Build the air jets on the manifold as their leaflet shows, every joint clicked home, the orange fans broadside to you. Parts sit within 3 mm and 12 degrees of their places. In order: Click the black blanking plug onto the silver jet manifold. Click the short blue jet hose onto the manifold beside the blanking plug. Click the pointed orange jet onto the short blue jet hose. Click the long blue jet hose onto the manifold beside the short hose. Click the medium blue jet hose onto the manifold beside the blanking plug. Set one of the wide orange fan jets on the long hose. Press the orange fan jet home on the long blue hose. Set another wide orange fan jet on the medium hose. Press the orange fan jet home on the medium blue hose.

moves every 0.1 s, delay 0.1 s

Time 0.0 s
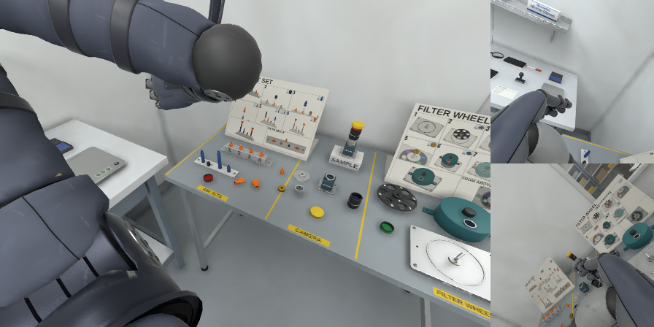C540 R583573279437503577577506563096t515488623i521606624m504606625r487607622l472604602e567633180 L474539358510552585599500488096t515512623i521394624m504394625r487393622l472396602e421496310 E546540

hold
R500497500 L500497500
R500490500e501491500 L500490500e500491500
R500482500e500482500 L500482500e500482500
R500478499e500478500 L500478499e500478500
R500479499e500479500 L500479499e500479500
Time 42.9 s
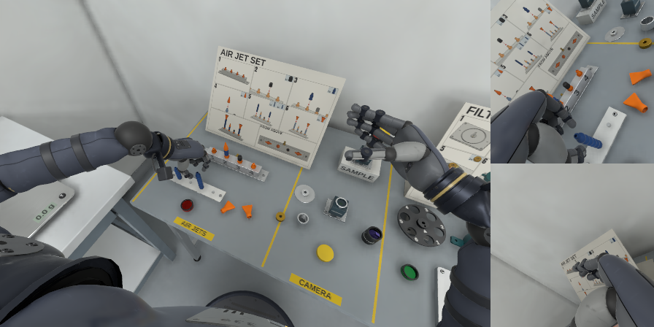C554 R547568317406503535535506593096t515488623i521606624m504606625r487607622l472604602e582628224 L465637342500600500418500443016t514475624i515432625m506457574r490460566l479461560e378577287 E516554

L500503500
hold
hold
Lt500495500i500505500
hold
Li500505500
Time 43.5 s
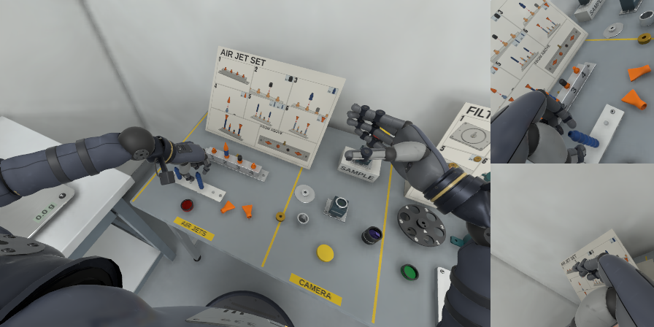C554 R547568317406503535535505593096t515488623i521606624m504606625r487607622l472604602e582628224 L465640342500600500418500443013t515473624i515434626m506457574r490460566l479461560e378578287 E516554

Lt500496500i500506500
Lt501496500i501505500
Li501506500
Lt500496500i501506500
Lt500498499i500504499
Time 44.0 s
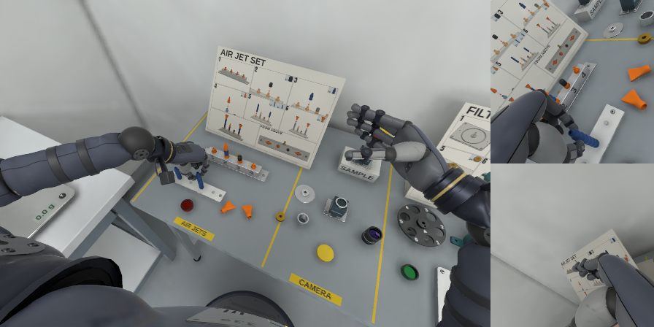C554 R547568317406503535535505593096t515488623i521606624m504606625r487607622l472604602e582628224 L465640342500600500418500443004t515468624i516440626m506457574r490460566l479461560e378578287 E516554

Lt501493498i501507497m500500498r500500498l500500498
Lt501489497i501509496m500500497r500500497
L500495501t501489497l501500497
L501486503t501488497i502510497m500500497r500500497l501499497
L504481513500499500500m500500497r500500497
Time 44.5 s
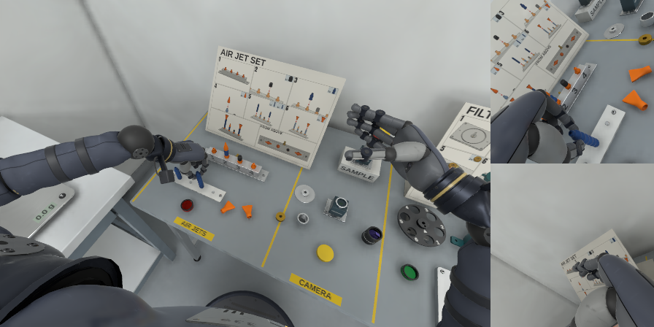C554 R547568317406503535535506593096t515488623i521606624m504606625r487607622l472604602e583628224 L465638342500600500418500443003t515467624i516442625m506456572r490460563l479461557e378578287 E516554

L507483528500498500500i502511496m500500497r500500497l500500498e512507517
L510485540500497500500m500500497r500500497l500500498e519512523
L512486545500496500500t501489496i502512496m500500497l500500498
L511487545500496500500t501487496i502512496m500500497r500499497l500499498
L510487542500497500500t501486495i502514495m500500497l500499498
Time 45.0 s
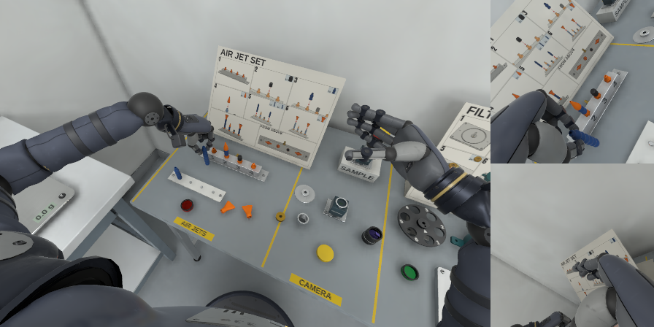C554 R547568317406503535535506593096t515488623i521606624m504606625r487607622l472604602e583628224 L470629361500600500421500439002t515466624i517442625m506456567r490460559l479460554e386582296 E516554

L509492533501497500500m500500497
L506502521501498500500r499499498l500499499
L502506510m500499498l500499499
L500503503
Lr500498499
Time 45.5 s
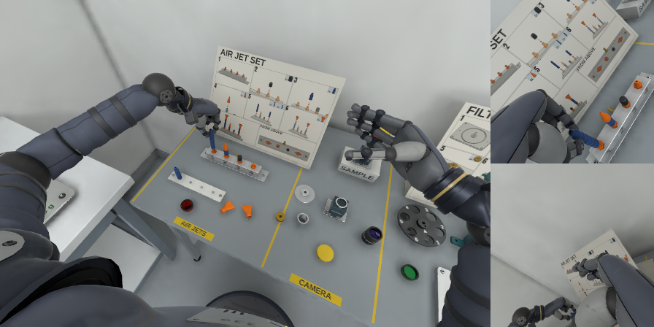C554 R547568317406503535535506593096t515488623i521606624m504606625r487607622l472604602e582628224 L473628374500600500423500436002t515466624i516442625m506455563r490458556l478459551e396586305 E516554

hold
hold
L500501500500499499500t503479492i504521491
L500502500501499498500t504473489i505527487
L499502500501500498500t504472488i506528486
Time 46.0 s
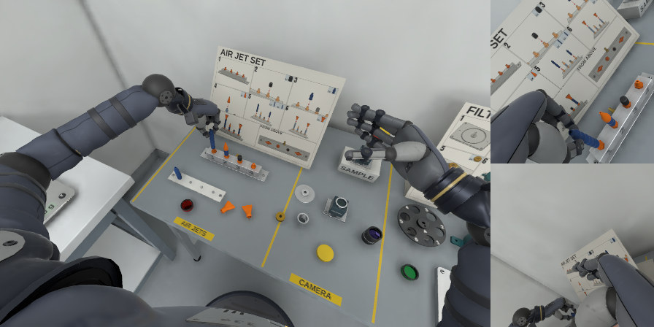C554 R547568317406503535535506593096t515488623i521606624m504606625r487607622l472604602e582628224 L473628374501600500424501435002t515466624i516442625m506455563r490457556l478458551e396586305 E516554

L499502499
L499504500500500499500
L500506500
L500509499
L500512499
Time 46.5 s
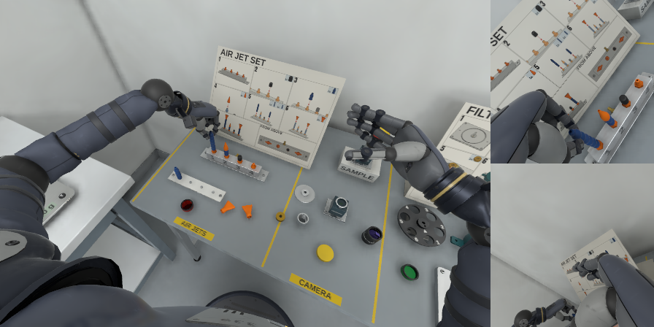C554 R547568317406503535535506593096t515488623i521606624m504606625r487607622l472604602e582628224 L473631374503600501424503436001t515465624i516443625m506455563r490457556l478458551e395587304 E516554

L498516498
L498520498
L498520499
L499518498
L499512499
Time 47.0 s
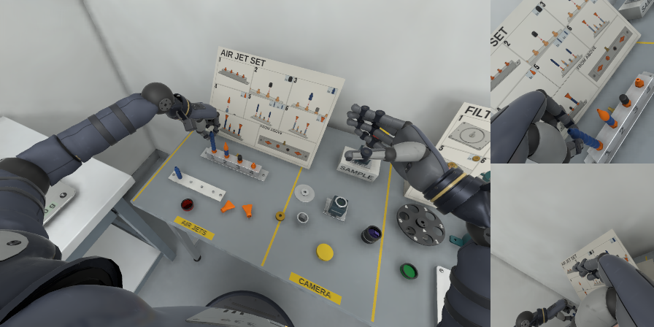C554 R547568317406503535535505593096t515488623i521606624m504606625r487607622l472604602e582628225 L473632375504600503424505435001t515465623i516443625m506455563r490457556l478458551e395588304 E516554

L499506499
L500500499
L501496499
L501496499
L501496499
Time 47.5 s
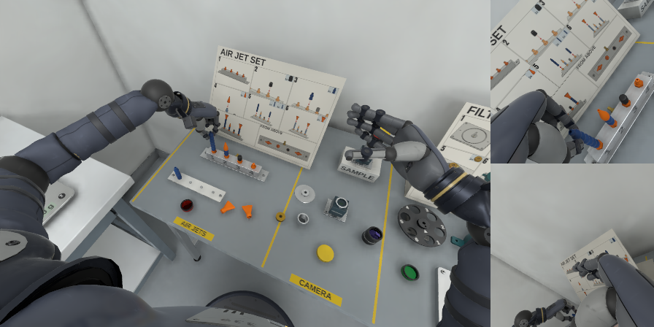C554 R547568317406503535535506593096t515488623i521606624m504606625r487607622l472604602e583628223 L473631373503600501424502435001t515465624i516443625m506455563r490457556l478458551e395587303 E516554

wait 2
L500497499t502478492i504521491
L500498499t501492498i501507498
Lt500501500i500499500
L500499499t500502500i500498500
L500500500t500503499i499497499
Lt500504499i499497499
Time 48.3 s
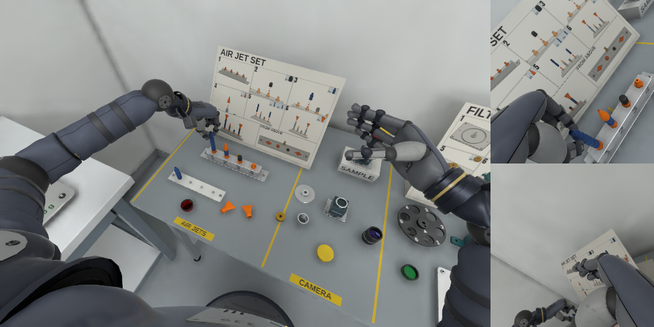C554 R547568317406503535535506593096t515488623i521606624m504606625r487607622l472604602e583628224 L473631374503600501424503436005t514467624i516440626m506455563r490457556l478458551e395587304 E516554

Lt500507500i499492500m500502503r500502504l501502502
L500499499m500501504r500501503l500502505
L500490499t501504501m500501508r500502507l500501504
L498480498r500501504l500501503
L490477492m500500503
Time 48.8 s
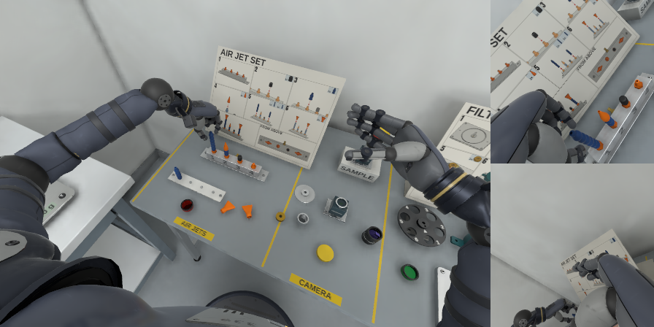C554 R547568317406503535535506593096t515488623i521606624m504606625r487607622l472604602e583628224 L473629374503600501424503436015t514475624i515432625m506456567r490458560l478460555e395587304 E516554

L481481483m500500502r500500502l500500502
L473496477500500501500m500500502r500500502l501500502
L469512473499500501500r500500502
L468520473499499501500m500500502r500500502l501500502
L468521473m500500502
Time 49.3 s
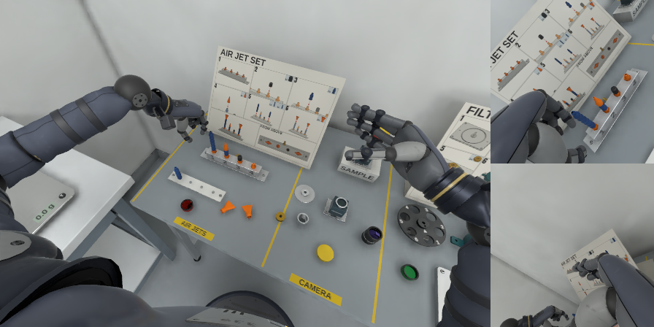C554 R547568317406503535535505593096t515488623i521606624m504606625r487607622l472604602e583628224 L462624364502600501424502435016t515475624i515431625m507457572r490459564l479461558e383579295 E516554

L470520474499500501500
L473518477499500501500r500501501
L482518484
L491516492
L497510498
